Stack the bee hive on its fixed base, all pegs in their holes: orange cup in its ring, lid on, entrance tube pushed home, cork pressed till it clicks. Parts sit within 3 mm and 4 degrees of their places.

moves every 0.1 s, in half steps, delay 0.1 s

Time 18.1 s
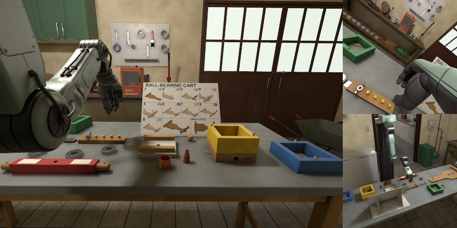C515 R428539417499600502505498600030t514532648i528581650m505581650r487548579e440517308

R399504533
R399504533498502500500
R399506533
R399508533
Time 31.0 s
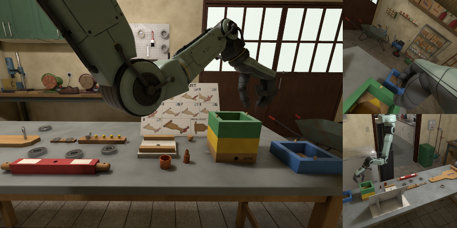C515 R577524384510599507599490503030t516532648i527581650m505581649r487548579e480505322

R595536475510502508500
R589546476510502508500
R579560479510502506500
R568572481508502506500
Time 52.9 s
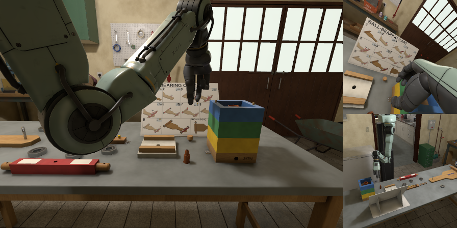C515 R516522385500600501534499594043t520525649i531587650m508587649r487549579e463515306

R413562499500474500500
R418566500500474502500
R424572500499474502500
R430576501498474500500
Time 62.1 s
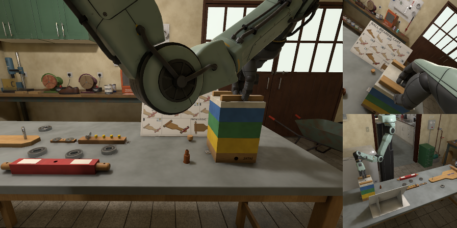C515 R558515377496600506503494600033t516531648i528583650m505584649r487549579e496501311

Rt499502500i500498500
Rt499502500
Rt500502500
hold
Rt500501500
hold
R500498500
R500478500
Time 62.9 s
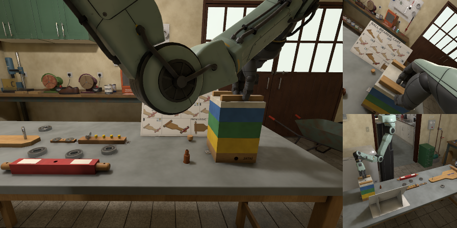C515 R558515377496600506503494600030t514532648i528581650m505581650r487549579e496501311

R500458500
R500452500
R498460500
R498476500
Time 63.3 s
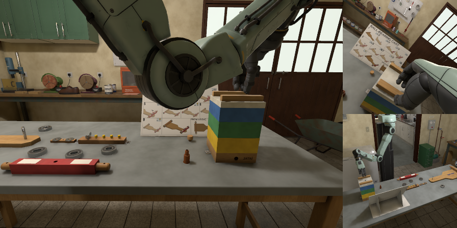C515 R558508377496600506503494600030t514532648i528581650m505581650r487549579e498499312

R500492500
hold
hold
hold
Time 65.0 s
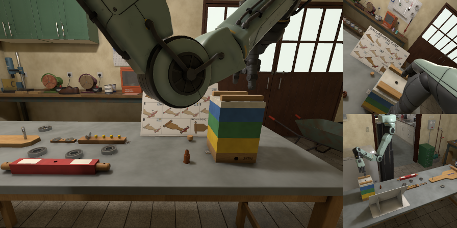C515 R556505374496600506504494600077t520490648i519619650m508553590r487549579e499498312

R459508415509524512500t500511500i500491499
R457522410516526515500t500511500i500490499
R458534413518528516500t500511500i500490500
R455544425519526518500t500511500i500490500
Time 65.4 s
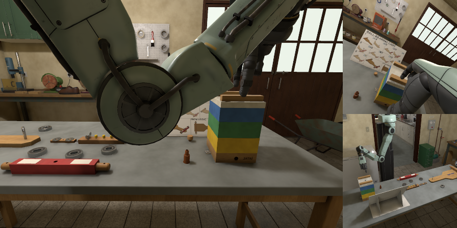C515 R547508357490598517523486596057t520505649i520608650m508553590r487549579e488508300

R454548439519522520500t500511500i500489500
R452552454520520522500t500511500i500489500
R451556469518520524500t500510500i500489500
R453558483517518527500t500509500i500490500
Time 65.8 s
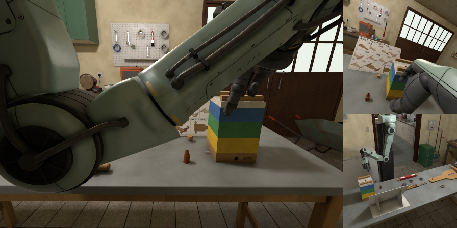C515 R536518345480592535542476587037t520518649i520594650m508553590r487549579e468516290

R453556495513518530500t500507500i500495500
R456558507510518531500t500502500i500496500
R463560515507520529500t500502500
R471562524503522530500t500503499i500495499m500500499
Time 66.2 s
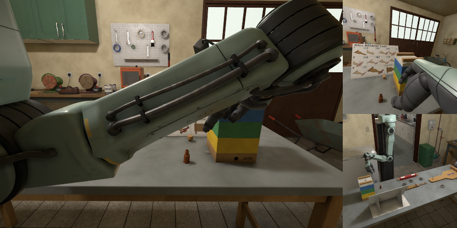C515 R526531345466581547559480578026t520525649i520587650m508553589r487549579e451519287

R478564528501522529500t499500500i500499500m500500501
R488568534500524525500t500502500i500498500m500500501
R499572537499526523500t500506499i500494499m500500498r500500498
R513574536498522517500t500501500i500499500m500500499r500499500
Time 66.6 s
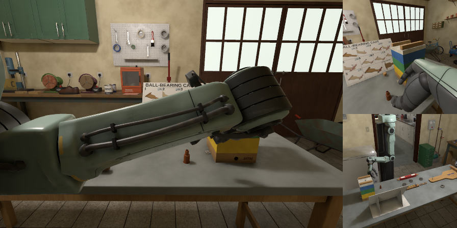C515 R521545353458573555575494566023t519527649i520585650m508552590r487549579e441519286

R523570534498516509500t500499500i500502500m500500501r500500501
R520554522499510502500m500500502
R510538508
R502520501
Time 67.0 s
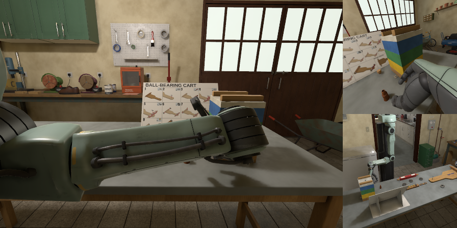C515 R525559359458570558582500558023t519527648i520585650m508552590r487549580e442519286

R500506500i499500500
R500502500
hold
hold
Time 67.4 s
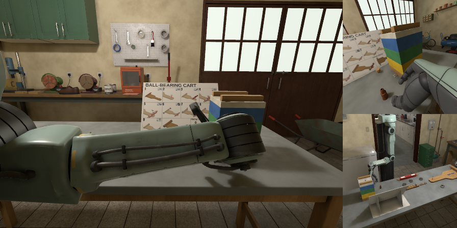C515 R525561359459570558582500558023t519527648i520586650m508552590r487549580e442519286

hold
hold
R492506510
R486514520
R481520525
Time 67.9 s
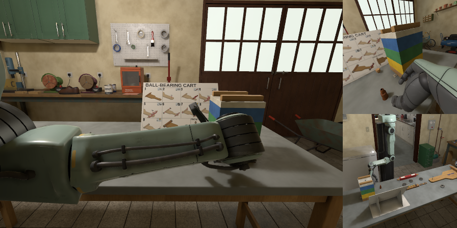C515 R524561360459571558582500558023t519527648i520586650m508552590r487549580e441519286

R480520528
R478520528
R480520528
R480522528
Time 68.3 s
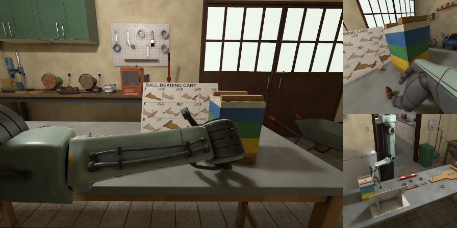C515 R520566366459571558582500558023t519527648i520586650m508552590r487549580e440519285

R480522528
R481518523
R486514520
R492508510
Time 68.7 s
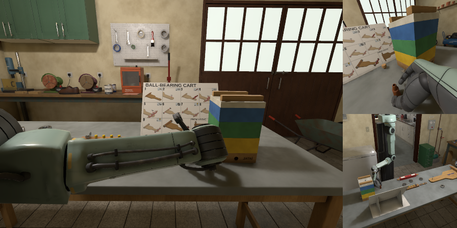C515 R516570372459571558582500558023t519527648i520586650m508552590r487549580e438519285

R499502502
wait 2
Rt500501500
Rt500504500i500496500
hold
Rt500504500
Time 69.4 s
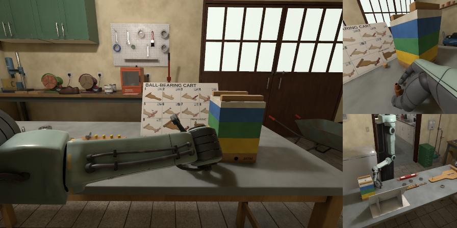C515 R515572373459571558582500558022t520528648i520585650m508552590r487549580e438519284

Rt500503500i501496500
Rt500503500
Rt500503500i501496500
Rt500503500i500496500
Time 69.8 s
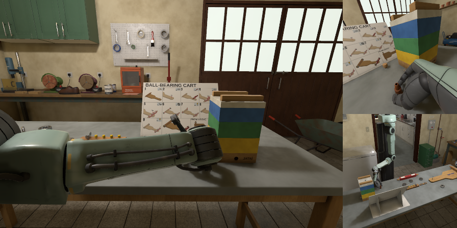C515 R515572373459571558582500558014t520533648i521580650m508552590r487549580e438519284

Rt500503500
Rt500503500i500496500
Rt499503500i500496500
Rt499503500i500496500
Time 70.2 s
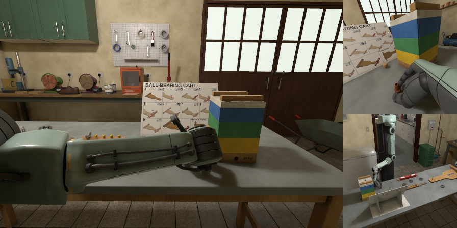C515 R515572373459571558582500558009t520536648i521576650m508552590r487549580e438519284

Rt500502499i500498499r500500499
Rt501507498i501493498m500500497r500500497
Rt502513496i502488496m500499496r500500496
Rt501514496i502487496
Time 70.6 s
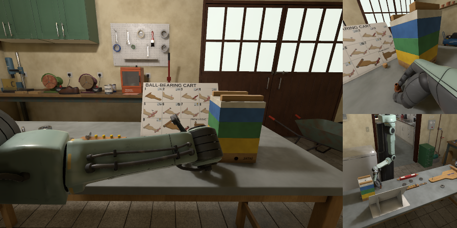C515 R515572373459571558582500558008t520537648i521574650m508552588r487549578e438519284

R500496500t501514496i502487496m500500496r500500497
R500478500m500500496r500500497
R500460500m500500496r500500497
R500456500t502513497m500500496r500500497
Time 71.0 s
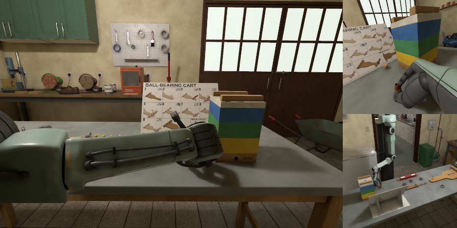C515 R515568373459571558582500557006t519538648i521574650m508552583r487549574e438519284

R498462500m500500496r500501497
R498478500
R500492500t502513496m500500496r500501497
hold
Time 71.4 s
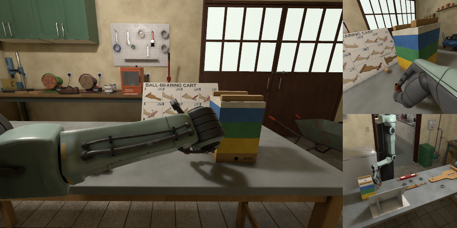C515 R515562373460571558582500557006t519538648i521574650m508552579r487550571e437519284

Rm500501498r500501497
R500502500498500500500
R498502500488502495500m500502499r499501498
R496500501480504486500
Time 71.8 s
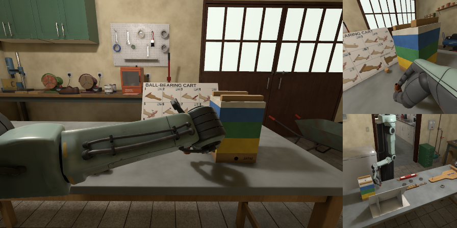C515 R515562373460572557582500557006t519538648i521574650m508553576r487551568e437519284

R496500501475504481500
R496502501471504480500
R497502503471506480500
R497502503471506480500
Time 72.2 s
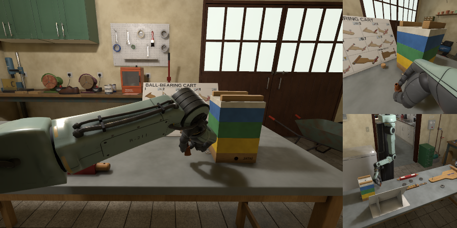C515 R514563372473587542584500554007t519538648i521574650m508554576r486551567e435519282

R497502503469504483500
R497502503469504483500
R497502505471504480500
R497504505469506481500
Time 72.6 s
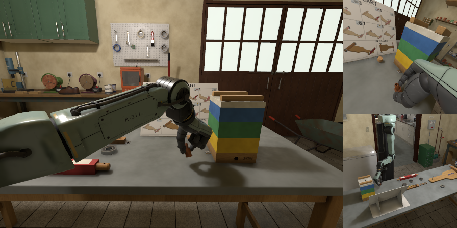C515 R514564372487597521586501551007t519538648i521574650m508554576r486551567e437519281

R497506503469506483500
R497506503469504483500
R497506505468504485500
R497504505468506485500
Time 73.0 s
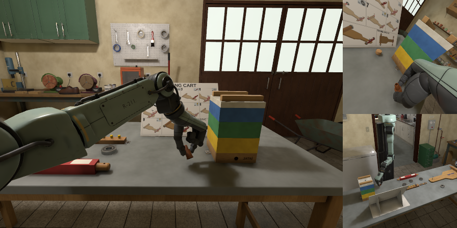C515 R514565372501600498588500547007t519538648i521574650m508554576r486551567e441519283

R497506505467506483500
R497508505468504485500
R497508505468504485500
R497508505468504485500
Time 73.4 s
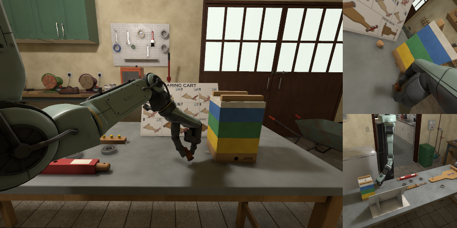C515 R514567372512595473590500543007t519538648i521574650m508554576r486551567e445519291

R497508505468504485500
R497508505468506487500
R497510505468506487500
R499512504470504489500
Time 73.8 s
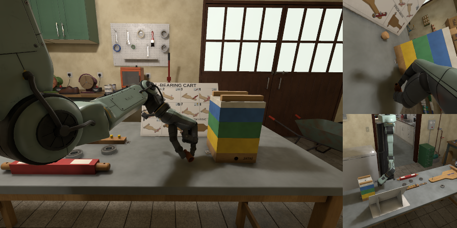C515 R514568372521584450592500539007t519538648i521574650m508554576r486551567e448518302

R499520502482502492500
R500526500t503513496
R500520498
R500510500
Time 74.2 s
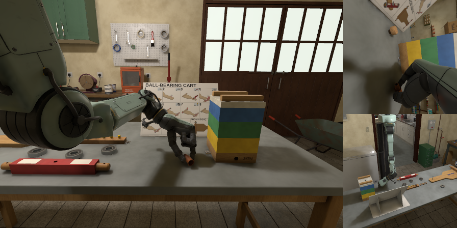C515 R514572371524576440593500538007t520538648i521574650m508554576r486551567e449516309

R500506500
R500504500
hold
hold
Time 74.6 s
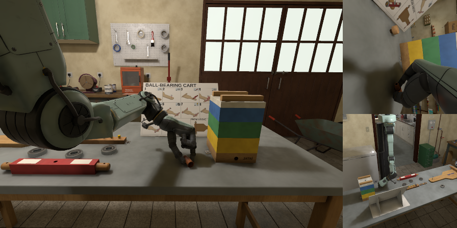C515 R514573372524577441593500538007t520538648i521574650m508554576r486551567e449516309

R500500500502500501500t501510497i501490497
R500500498507500502500t500503499i500497499
R501498498512500505500t500499500i500501500
R501496496518500508500
R502496493525500510500t500499500i500501500
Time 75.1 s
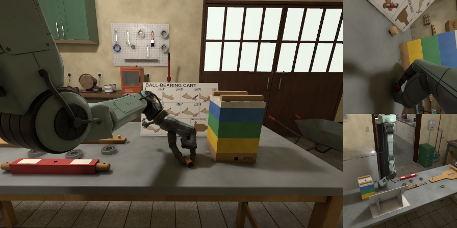C515 R514573372522580444593500538009t520537648i521575650m508554576r486551567e449517307

R502496493532500513500
R502496493536500514500t500497500i499503500
R504498491536500514500
R504498491534500514500i500502500m500500501r500500501
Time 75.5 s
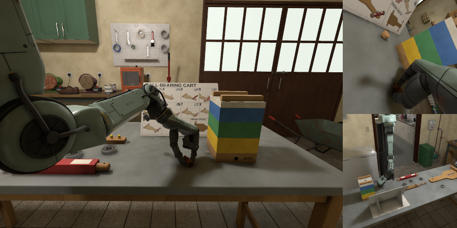C515 R514573371514592465592501538011t520536648i521577650m508554576r486551567e447519297

R502498491534500514500t500498500i500501500m500500502r500498506
R503500489536500514500i500501500m500498508r501497509
R503502489536502512500m500499505r501498509
R503500489534502512500t500499501i500501500m500499508r500499506
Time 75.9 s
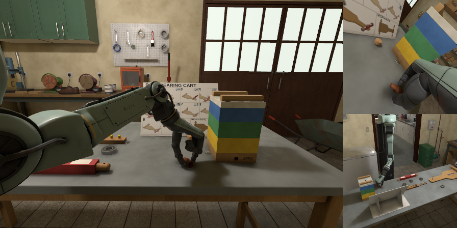C515 R515573370503600491592501538015t520533648i520579650m508553578r486549572e442519286

R503500489534500514500m500500506r500500504
R504502491536500514500m500500506
R503504489536500514500
R503504489536500514500m499500502r500500501
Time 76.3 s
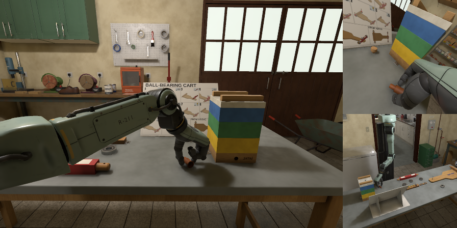C515 R515573369492598518592501538016t520532649i521581650m508552587r487548579e436519279

R503504489536500514500
R503504489534500514500m500500501
R504504491532502513500m500500501
R502504493523502509500
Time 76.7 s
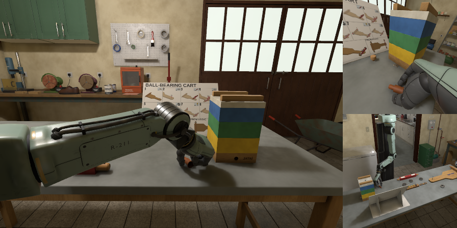C515 R515574368481588543592501539016t520532649i521581650m508552589r487548580e430518277

R501502496511500503500
R500500500504500501500
hold
hold
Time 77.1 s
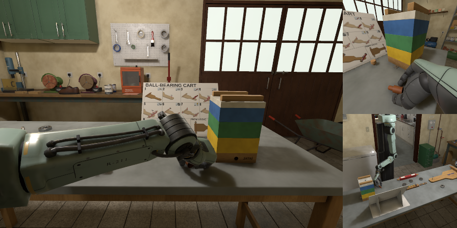C515 R516574368478582553592500538016t520532649i521581650m508552589r487548580e429518278

Rt500503500i500499500
Rt500506500i500496500
hold
Rt499506500i500495500
Rt499505500i500495500
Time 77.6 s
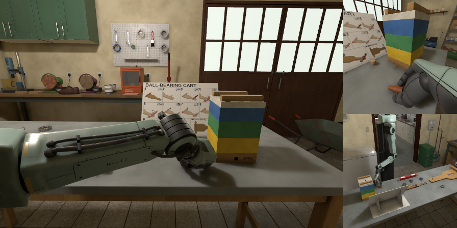C515 R516574368478582553593500538010t520536649i521578650m508552589r487548580e429518278

Rt500504499i500497499
Rt501509497i501492497m500500497r500500497
Rt501514495i502486496m500500496r500500496
R500498500t501515495i502486496
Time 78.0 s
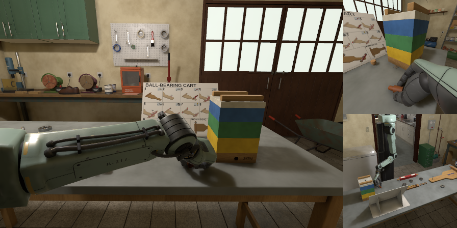C515 R516574368478582553593500538008t519538649i521577650m508552589r487548579e429518278

R500490500i502485496m500500496r500500496
R500480500t502514496m500500496
R500478500m500500496r500500497
R498480500m500500496r500501497
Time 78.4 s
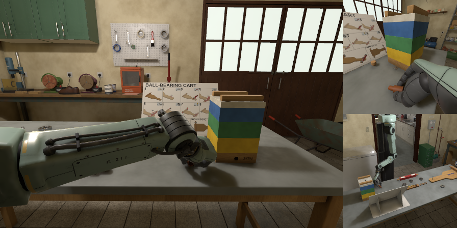C515 R516572368478582553593500538006t519539648i521576650m508553584r487548574e428518278

R500488500
R500496500m500500496r500501497
hold
Rm500501497r500501497
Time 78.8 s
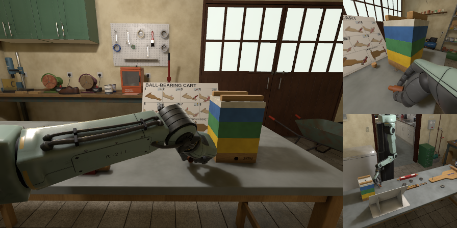C515 R515569368478582553593500538006t520539648i521576650m508553580r487549571e428518278

R501498498
R507488488500502500500
R517478475502506500500m500501499r500502499
R535478457502514501500
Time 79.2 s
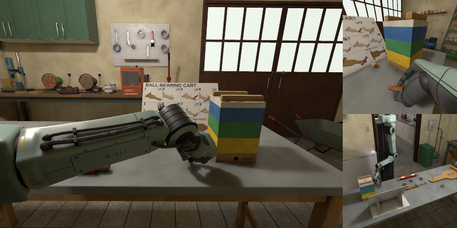C515 R516568366479582553593500537007t520539648i521576650m508554577r487550568e428518278

R552482442502520501500
R568490442502522501500
R581498451502524501500
R587504468502526500500
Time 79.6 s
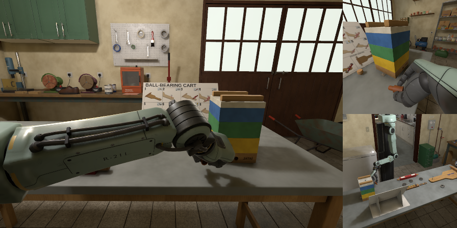C515 R527564355485580558597500525007t520539648i521576650m508554576r487552567e427518280

R591510484502526500500
R591516502502524500500
R587522520502524500500
R570526532502518500500
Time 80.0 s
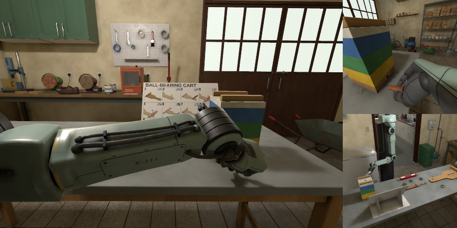C515 R547566352496579562600501507007t520539648i521576650m508554576r487552567e438519285

R548528536501512498500
R525524533
R507516527
R500506518
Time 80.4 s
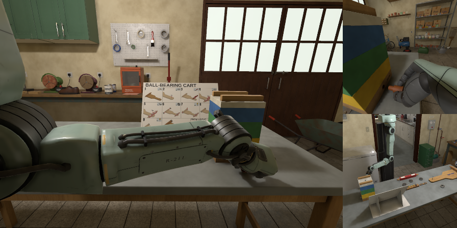C515 R559571359501578563600500497007t520539648i521576650m508554576r487552567e448519289

R500504508500502500500
hold
R500500500
hold
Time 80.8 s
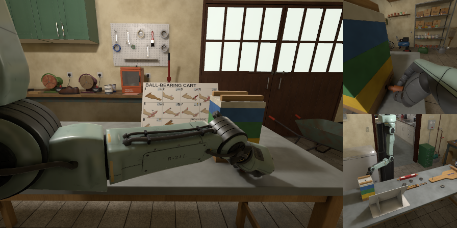C515 R559573361502578563600500496007t520539648i521576650m508554576r487552567e449519289

hold
R497498505
R498498511
R498500511
R500500508
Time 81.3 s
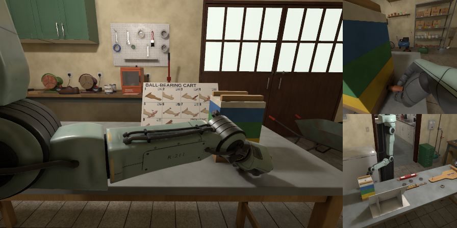C515 R559572363502578563600500496007t520539648i521576650m508554576r487552567e449519289

R500500510
R500498510
R499500506
hold
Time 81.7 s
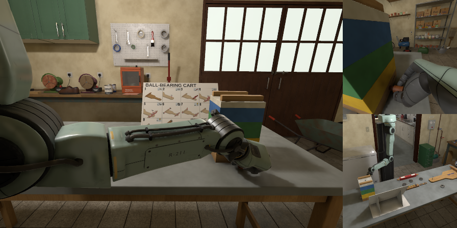C515 R559572364502578563600500496007t520539648i521576650m508554576r487552567e450519290

hold
R500498500
hold
R499500506
R499500513
